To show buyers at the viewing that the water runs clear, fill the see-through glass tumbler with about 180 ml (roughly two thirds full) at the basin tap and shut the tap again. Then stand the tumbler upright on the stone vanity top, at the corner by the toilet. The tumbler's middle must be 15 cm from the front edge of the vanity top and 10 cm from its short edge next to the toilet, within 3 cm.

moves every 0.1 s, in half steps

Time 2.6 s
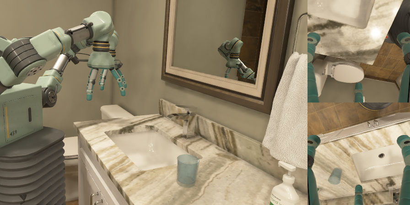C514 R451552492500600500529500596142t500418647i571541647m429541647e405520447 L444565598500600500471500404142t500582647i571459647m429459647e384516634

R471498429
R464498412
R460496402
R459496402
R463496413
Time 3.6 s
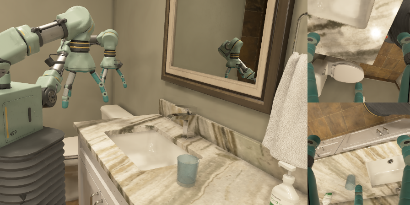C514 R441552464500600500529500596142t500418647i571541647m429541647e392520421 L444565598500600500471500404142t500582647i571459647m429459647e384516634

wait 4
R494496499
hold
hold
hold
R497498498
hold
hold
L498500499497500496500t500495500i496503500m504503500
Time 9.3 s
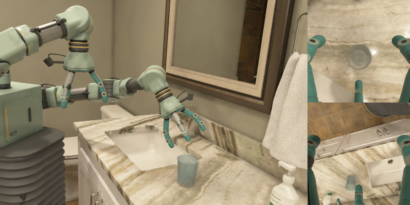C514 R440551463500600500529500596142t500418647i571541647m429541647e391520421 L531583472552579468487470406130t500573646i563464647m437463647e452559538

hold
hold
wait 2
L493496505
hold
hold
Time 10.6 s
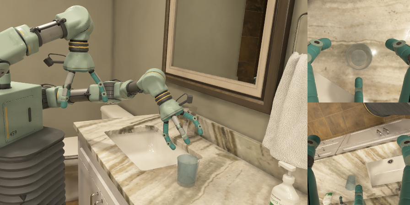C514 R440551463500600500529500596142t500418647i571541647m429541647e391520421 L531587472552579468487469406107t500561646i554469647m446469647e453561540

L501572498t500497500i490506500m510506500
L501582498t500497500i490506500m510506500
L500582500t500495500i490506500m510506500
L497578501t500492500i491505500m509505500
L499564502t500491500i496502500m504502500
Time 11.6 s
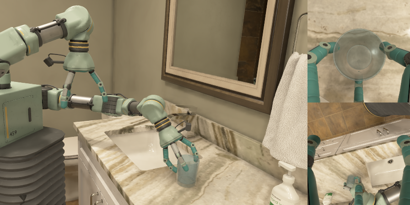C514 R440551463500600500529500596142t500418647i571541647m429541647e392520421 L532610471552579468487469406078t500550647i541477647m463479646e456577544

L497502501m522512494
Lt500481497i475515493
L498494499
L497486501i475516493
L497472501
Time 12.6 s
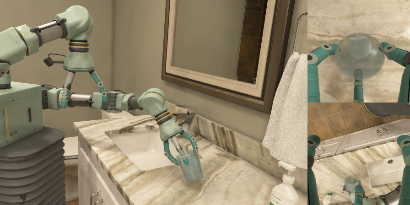C514 R440551463500600500529500596142t500418647i571541647m429541647e391520421 L532603471552579468487470406070t500549646i538476647m470482645e456573543

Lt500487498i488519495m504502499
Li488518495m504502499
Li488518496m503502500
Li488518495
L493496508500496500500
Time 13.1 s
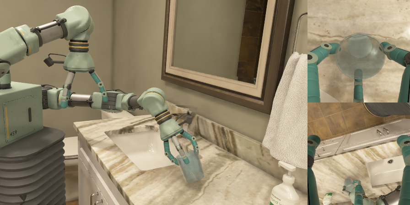C514 R440551463500600500529500596142t500418647i571541647m429541647e391520421 L532603471552579468487470406071t500550646i539477647m470482646e456572543

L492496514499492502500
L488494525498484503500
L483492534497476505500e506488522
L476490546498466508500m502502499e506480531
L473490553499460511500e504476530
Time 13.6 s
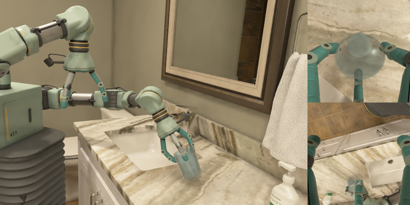C514 R440552463500600500529500596142t500418647i571541647m429541647e391520421 L529603478554581475504468405071t500550646i539478646m470482646e457571547

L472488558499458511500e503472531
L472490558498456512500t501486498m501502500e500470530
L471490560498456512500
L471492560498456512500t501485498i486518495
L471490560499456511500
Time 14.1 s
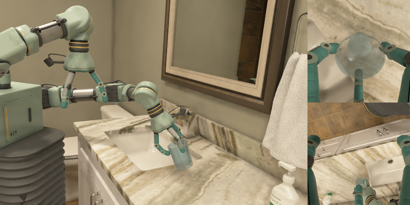C514 R440551463500600500529500596142t500418647i571541647m429541647e391520421 L524602489552585490534469411071t500550646i539478646m469482646e458564555

L472492558499456511500
L472490558499456511500
L474492559498456512500e496472516
L474490559498456512500
L473490561498456512500
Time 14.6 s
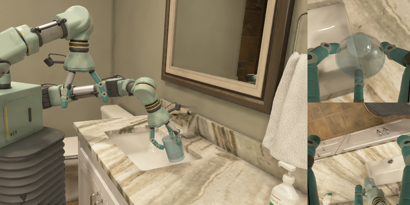C514 R440551463500600500529500596142t500418647i571541647m429541647e391520421 L519601504544589506566472430071t500550646i539478646m469482646e457559560

L472490558499456511500
L472494558499456511500t501486499i487517496m501502500
L474504563499458511500
L476516569497462510500
L476538576498466508500
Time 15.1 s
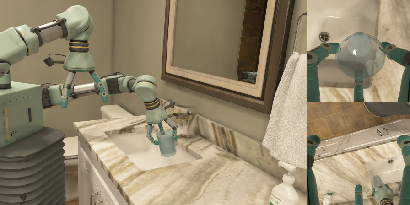C514 R440551463500600500529500596142t500418647i571541647m429541647e391520421 L514602516535592516585477452071t500550647i539478646m469482646e457556567

L475556582498470508500t501485498i486518495
L476574589501472507500
L476584592501476507500
L475588594499476506500
L477590595499478506500
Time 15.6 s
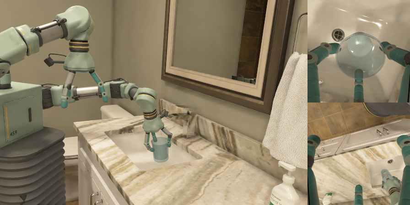C514 R440551463500600500529500596142t500418647i571541647m429541647e391520421 L509620537525594522594481472071t500550647i539478646m469482646e458565583

L481586592499478506500
L487582589500482504500t501485498i487517496
L500574582500486504500
L512566578501490503500
L525556571
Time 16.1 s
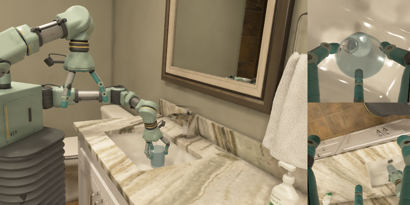C514 R440551464500600500529500596142t500418647i571541647m429541647e391520421 L508638555519595524597485484071t500550647i539478646m469482646e455577597

L530550562
L529542551
L524536539
L516528525
L508520514
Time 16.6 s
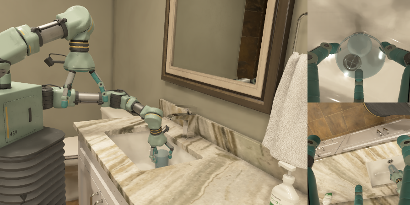C514 R440551464500600500529500596142t500418647i571541647m429541647e391520421 L514647565518595524598485484071t500550647i539478646m469483646e454583601

L502512505
L499506502
hold
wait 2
Lt500493499i493508498m500501500
L497498498t500499500i499500500m500499500
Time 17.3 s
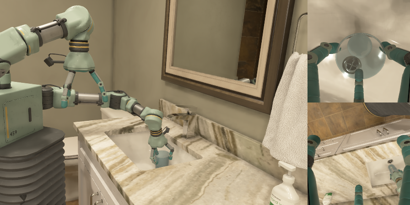C514 R440551464500600500529500596142t500418647i571541647m429541647e392520421 L515648566519595524598484484071t500550647i539478646m469483646e453584601

L497496498t500501500i501499500m499499500
Lt500503500i502499500m497498500
L498494499t500504500i503499500m496498500
L498492499t500508500i507496500m489494500
L497484498t500514500i514492500m479488500
L492474493t500510500i511493500e503496495
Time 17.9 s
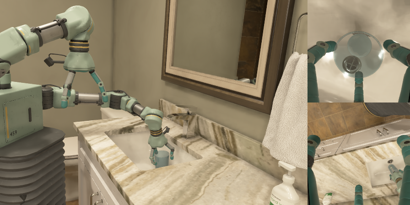C514 R440551464500600500529500596142t500418647i571541647m429541647e392520421 L515648565519595524598485484092t500560647i547473647m459477646e454584601

L483460481t500503500m487492500
L471448466
L459440450m498498500
L454442442
L458452447
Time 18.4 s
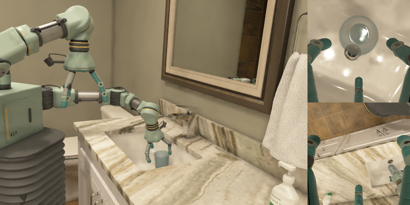C514 R440551464500600500529500596142t500418647i571541647m429541647e391520421 L510639559519595524597484484109t500563647i554469647m446469646e454578600

L470464460
L481480476
L491490491
hold
hold
hold
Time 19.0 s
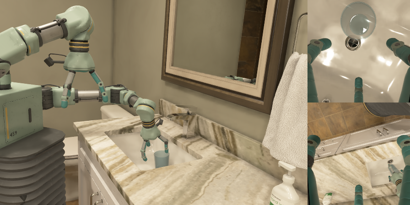C514 R440551464500600500529500596142t500418647i571541647m429541647e391520421 L505634553519595524598485484109t500563647i554469647m446469646e455576598

hold
L499496497
hold
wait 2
L497484498501502498500t500495500i496502500m504502500
L497470501503504495500t500487500i490506500m511506500
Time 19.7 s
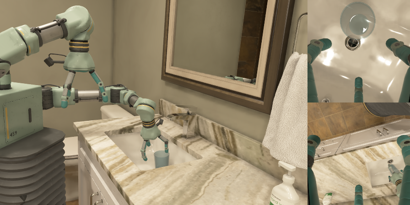C514 R440551464500600500529500596142t500418647i571541647m429541647e391520421 L505633553519595524597484483105t500561647i553469647m448469646e455575597

L495442504509508489500t500488500i490506500m511506500
L496418507513514484500i490506500m511506500
L496394511518518480500t500496500i490506500m510506500e489418503
L500380516520522477500t500497500i490506500m510506500e484406505
L506372522521524475500t500495500i490506500m510506500e476396505
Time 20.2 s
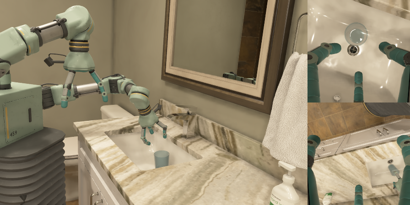C514 R440551463500600500529500596142t500418647i571541647m429541647e391520421 L506614555535588531592474470073t500549647i537478647m464479647e453562599

L511372525522524473500t500490500i490506500m510506500
L518374529524524474500t500488500i490506500m510506500
L525380532523524476500t500488500i489506500m510506500e468428512
L536392538523522476500t500488500i489506500m510506500e469438515
L543406542520522477500t500487500i490506500m509505500e474458518
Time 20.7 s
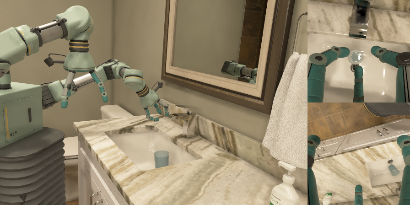C514 R440551463500600500529500596142t500418647i571541647m429541647e391520421 L511590561555576536580465451043t500534647i524486647m476486647e446544603

L549428543516518479500t500487500i495503500m504503500e481476517
L550446542514516483500t500494500m501501500e489494517
L543464533511510488500t500495498i492505497m508505497
L530476524508508490500t500497500i498501500m502501500
L515486510t500495499i495503498m505503498
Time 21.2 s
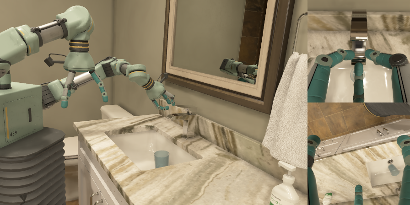C514 R440551464500600500529500596142t500418647i571541647m429541647e391520421 L522579570567565536570462439021t500521646i515491646m484491646e443541607

L504492505t500491497i491505496m508505496
Lt500499500i502499501m498499501
Lt500502501
hold
L498498499
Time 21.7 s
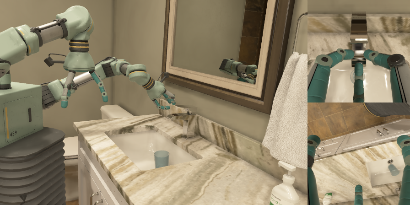C514 R440551464500600500529500596142t500418647i571541647m429541647e391520421 L523578570568564536569461439022t500519646i516491647m483491646e442541607

L507500504
L519502511
L537504520
L549506527
L551506528
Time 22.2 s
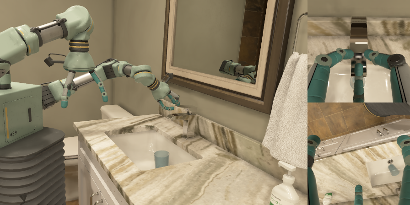C514 R440551464500600500529500596142t500418647i571541647m429541647e391520421 L529580574567565536569461439023t500520646i517490647m483490647e444544607

L545504525
L533502518
L523498513
L514488508
L509478505
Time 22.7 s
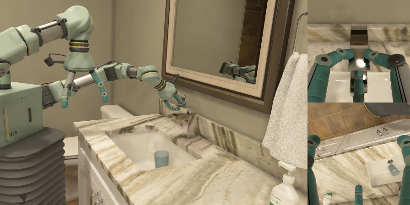C514 R440551464500600500529500596142t500418647i571541647m429541647e391520421 L536580577568564536569461439024t500520646i517490647m482490647e445546606

L505470503
L503468502m502501499
L502474501
Lm506503498
Lm507504497
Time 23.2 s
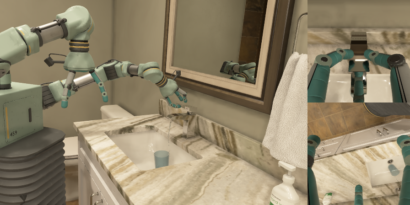C514 R440551464500600500529500596142t500418647i571541647m429541647e391520421 L537576578568564536569461439027t500520646i517490647m478487648e445545605

Lm508504497
Lm509505497
Lm509505496
Lm509505496
Lm508505496
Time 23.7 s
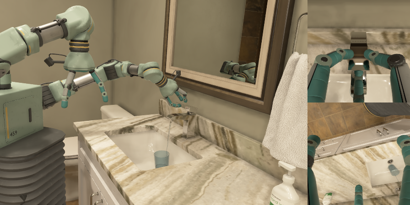C514 R440551464500600500529500596142t500418647i571541647m429541647e391520421 L538576578568564536569461439025t500520646i517490647m481489647e445545605

Lm508505496
hold
hold
Lm507504497
hold
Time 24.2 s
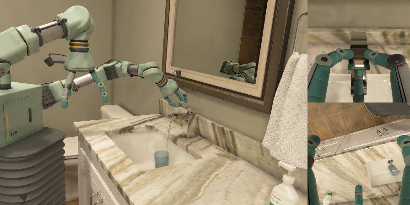C514 R440551464500600500529500596142t500418647i571541647m429541647e391520421 L538576578568564536569461439023t500520646i517490647m483490646e445545605

hold
hold
hold
hold
hold
